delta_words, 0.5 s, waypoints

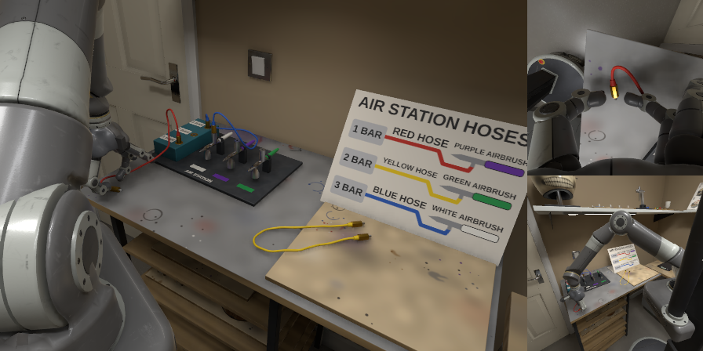R -374 573 819, 2 100 2, 37 -2 93, 28, tips 0 -27 158, 30 122 160, 0 25 160, -30 125 157. Camera 1498, 2 55 84, 100 -3 0

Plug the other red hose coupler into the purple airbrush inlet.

R left 4 down 24 away 2 ccw 1t500500500i500504496m500499500r500500500
